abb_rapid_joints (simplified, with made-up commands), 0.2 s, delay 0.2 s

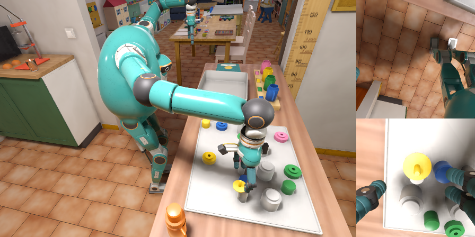R joints 56 91 -49 53 -82 88 69, 403 -688 967, 1 0 -100, 4 100 0, 67, tips 0 -43 145, 12 42 146, -12 42 147. L joints 95 101 -63 125 -65 96 -42, 329 330 1098, 0 -1 -100, 0 -100 1, 126, tips 0 75 145, 12 -74 147, -12 -74 147. Torso joints 475. Base. Camera 227 -1042 1475, -2 79 -61, 100 -3 -6
T_ROB_R: MoveAbsJ [55.8,91.4,-49.0,53.3,-82.0,88.0,69.5], v10, fine, tool0;
T_ROB_R: g_MoveTo 67.4;
T_ROB_R: Set_thumb [0.0,-42.7,145.5];
T_ROB_R: Set_index [11.5,41.7,146.4];
T_ROB_R: Set_middle [-11.5,41.9,146.6];
T_ROB_L: MoveAbsJ [94.8,101.1,-62.5,124.8,-65.0,96.0,-41.5], v10, fine, tool0;
T_ROB_L: g_MoveTo 126.1;
T_ROB_L: Set_thumb [0.0,75.1,145.4];
T_ROB_L: Set_index [11.5,-74.0,146.6];
T_ROB_L: Set_middle [-11.5,-74.0,146.6];
Set_torso [475.3];
Set_base [0.0,0.0,0.0];

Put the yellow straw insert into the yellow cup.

T_ROB_R: MoveAbsJ [54.9,91.3,-49.1,53.4,-81.6,87.0,70.2], v20, fine, tool0;
T_ROB_R: g_MoveTo 67.3;
T_ROB_R: Set_thumb [0.0,-42.4,145.4];
T_ROB_R: Set_index [11.5,41.1,146.4];
T_ROB_R: Set_middle [-11.5,41.0,146.6];
Set_base [0.1,0.1,0.0];
